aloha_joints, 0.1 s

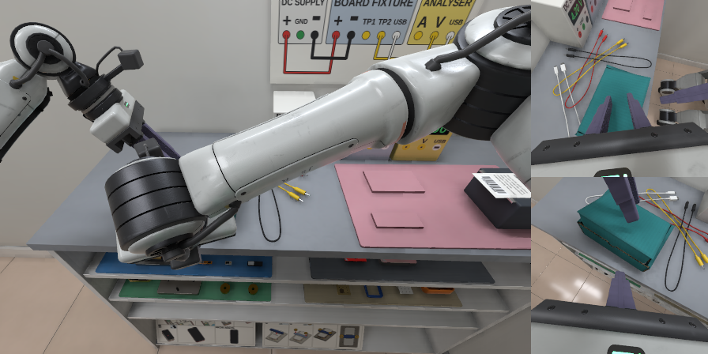R joints 106 -1 -100 108 -107 77 98, 405 107 910, 46 14 -88, 27 -96 -1, 0. L joints 69 35 -44 84 -91 98 -29, 538 140 967, 5 -50 -87, -95 -28 10, 36. Torso joints 301. Base. Camera 154 -5 1277, 75 -5 -66, -7 -100 0
[1.212, 0.613, -0.768, 1.474, -1.589, 1.714, -0.498, 0.28, 1.852, -0.021, -1.745, 1.884, -1.867, 1.344, 1.713, 0.00, 0.301, 0.000, 0.000, 0.000]

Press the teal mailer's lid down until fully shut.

[1.190, 0.578, -0.753, 1.401, -1.586, 1.649, -0.435, 0.47, 1.852, -0.104, -1.794, 1.857, -2.038, 1.322, 1.789, 0.00, 0.301, 0.000, 0.000, 0.000]
